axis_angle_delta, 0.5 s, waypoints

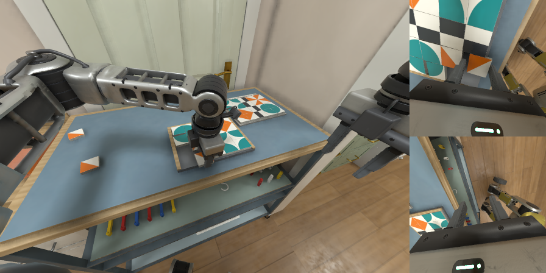R 339 -230 153, 0 0 -100, -87 -49 0, 52. L 389 63 48, 14 8 -99, -86 -49 -17, 52. Base. Head 10 42. Camera 122 14 368, 73 13 -67, 17 -98 0

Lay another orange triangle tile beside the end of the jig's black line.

right position: 0.0 0.1 0.0
left position: 1.3 0.8 0.0; rotation: 0.66 -0.75 0.00 0.6
base: 0.0 0.0 0.0
